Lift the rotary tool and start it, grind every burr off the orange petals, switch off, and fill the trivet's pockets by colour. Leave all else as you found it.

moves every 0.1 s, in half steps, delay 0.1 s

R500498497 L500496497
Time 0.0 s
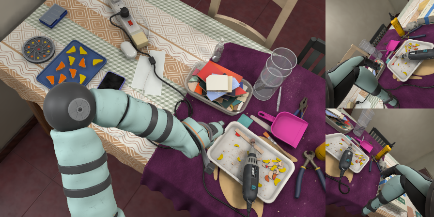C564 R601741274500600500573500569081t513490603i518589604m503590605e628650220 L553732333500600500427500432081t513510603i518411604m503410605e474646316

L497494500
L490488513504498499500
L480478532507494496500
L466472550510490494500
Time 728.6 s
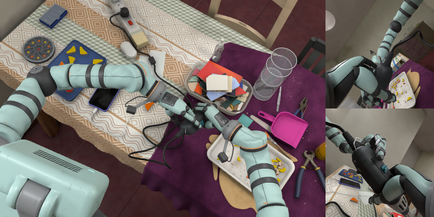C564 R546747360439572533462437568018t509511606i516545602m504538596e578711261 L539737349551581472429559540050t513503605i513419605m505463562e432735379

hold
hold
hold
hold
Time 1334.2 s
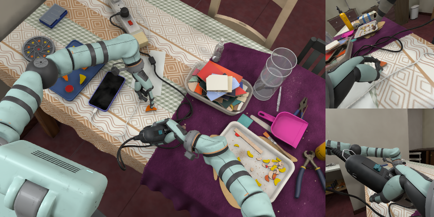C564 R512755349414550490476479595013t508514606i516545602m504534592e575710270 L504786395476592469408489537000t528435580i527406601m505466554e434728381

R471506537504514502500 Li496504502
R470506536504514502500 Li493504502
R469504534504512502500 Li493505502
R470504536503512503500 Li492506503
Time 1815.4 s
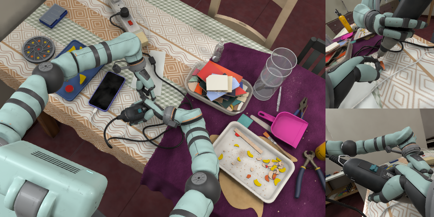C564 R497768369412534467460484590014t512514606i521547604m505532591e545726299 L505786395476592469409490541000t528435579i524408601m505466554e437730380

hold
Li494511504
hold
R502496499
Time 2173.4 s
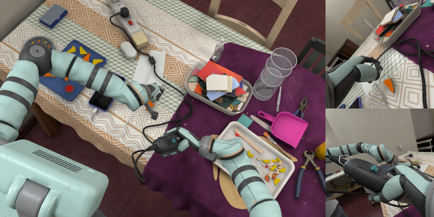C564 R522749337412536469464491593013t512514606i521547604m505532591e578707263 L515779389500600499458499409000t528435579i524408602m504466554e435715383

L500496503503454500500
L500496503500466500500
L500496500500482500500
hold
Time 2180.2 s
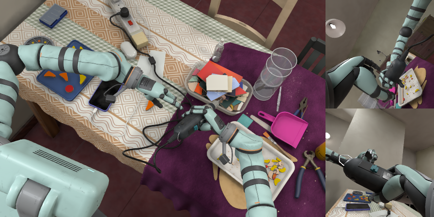C564 R540744357413545522478427565013t512514606i521547604m505532591e576724264 L527729359562575478435565538045t513500604i513422605m505463562e413720385

L505486488502508493500
hold
hold
hold
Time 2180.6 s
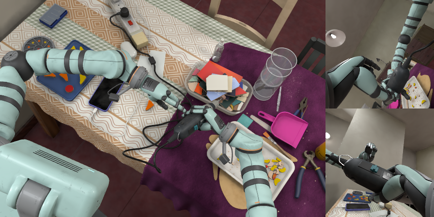C564 R540744357413545522479427565013t512514606i521547604m505532591e575724265 L529726356565572474442568544045t513500604i513422605m505463562e417724384

L497496497
hold
hold
hold
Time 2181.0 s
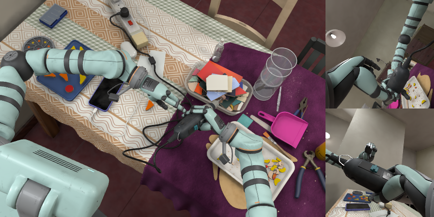C564 R540744357413545522479427565013t512514606i521547604m505532591e575724265 L528726356565572474442568544045t513500604i513422605m505463562e417724384

hold
hold
hold
hold
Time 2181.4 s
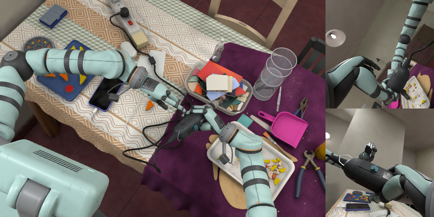C564 R540744357413545522479427565013t512514606i521547604m505532591e575724265 L528726356565572474442568544045t513500604i513422605m505463562e417724384

hold
hold
hold
hold
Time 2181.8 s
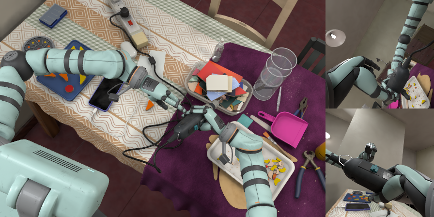C564 R540744357413545522479427565013t512514606i521547604m505532591e575724265 L528726356565572474442568544045t513500604i513422605m505463562e417724384

hold
hold
hold
hold
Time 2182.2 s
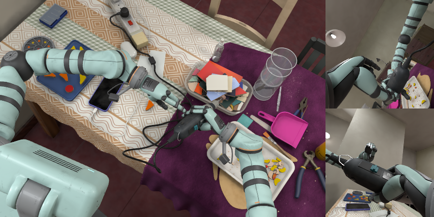C564 R540744357413545522479427565013t512514606i521547604m505532591e575724265 L528726356565572474442568544045t513500604i513422605m505463562e417724384

hold
hold
L505500493500498506500
L513504491500494513500
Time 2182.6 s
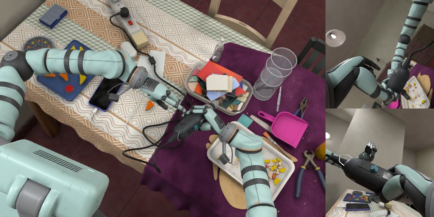C564 R540744357413545522479427565013t512514606i521547604m505532591e575724265 L528726356565572474442568544045t513500604i513422605m505463562e417724384

L524506488501490520500
L530508485502488527500
L531510484502488527500e545428501
L528512487502490524500e544442497
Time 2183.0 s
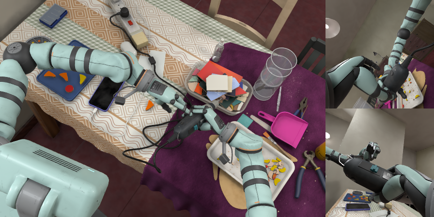C564 R540744357413545522479427565013t512514606i521547604m505532591e575724265 L533728354555581478430559540045t513500604i513422605m505463562e422713386

L521514488502494514500e536472496
L513518491501496507500
L510520494
L509520492
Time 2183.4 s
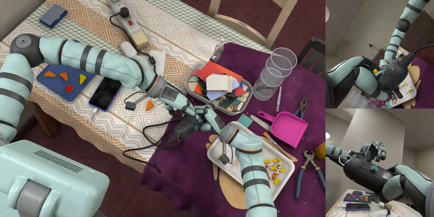C564 R540744357413545522479427565013t512514606i521547604m505532591e576724265 L539733352545587481421549537045t513500604i513422605m505463562e430705385

L506516492
L505510493
L502504496
hold
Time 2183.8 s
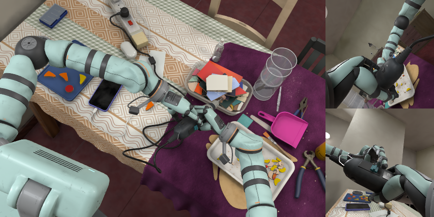C564 R540744357413545522479427565013t512514606i521547604m505532591e576724265 L541737351545587482421549537045t513500604i513422605m505463562e432707384

hold
hold
hold
hold
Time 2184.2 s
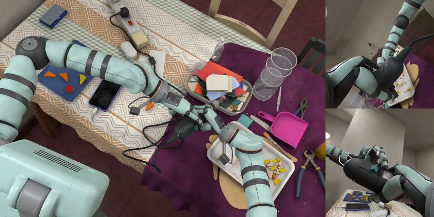C564 R540744357413545522479427565013t512514606i521547604m505532591e576724265 L541737351545587482421549537045t513500604i513422605m505463562e432707384

L497494497
hold
hold
hold
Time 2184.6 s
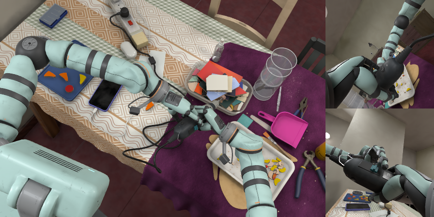C564 R540744357413545522479427565013t512514606i521547604m505532591e576724265 L541737351545587482421549537045t513500604i513422605m505463562e432707385

Lt500494500i500505500
Lt500488500i500511500
Lt500496500i500503500
Lt500492500i500506500m500500498
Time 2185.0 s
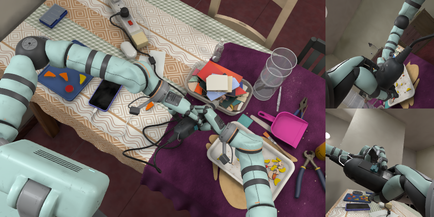C564 R540744357413545522479427565013t512514606i521547604m505532591e576724265 L541737351545587482421549537037t513495604i513427606m505463562e432707385

Lt500498500m500500501
Lt500497500m500500501
Lt500501500i500501500m500500501
Lt500496500i500505500m500500499
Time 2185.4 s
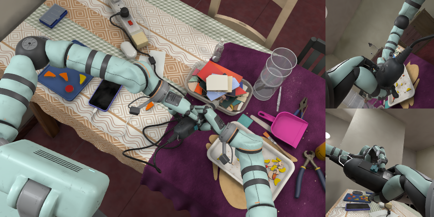C564 R540744357413545522479427565013t512514606i521547604m505532591e576724265 L541737351545587482421549537030t513489604i513431606m505463563e432707384

Lt500492499i500509499m500500497
Lt500491499i500510499
Lt501490499i501513498m500500497
Lt500503500i500501500m500500502
